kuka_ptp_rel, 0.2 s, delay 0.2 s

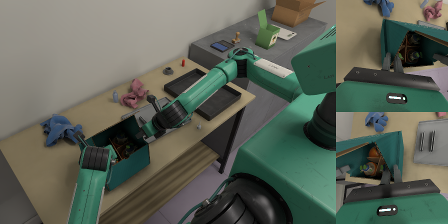R joints 81 18 -99 109 -140 69 95, 573 73 171, 56 28 -78, 21 -96 -19, 11. L joints 24 51 -29 123 -134 73 37, 573 256 173, 57 -27 -78, -21 -96 18, 10. Torso joints 694. Base. Camera 31 467 906, 52 -52 -68, -68 -74 4

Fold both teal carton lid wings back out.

R: GRIP(23.7)
L: GRIP(24.2)
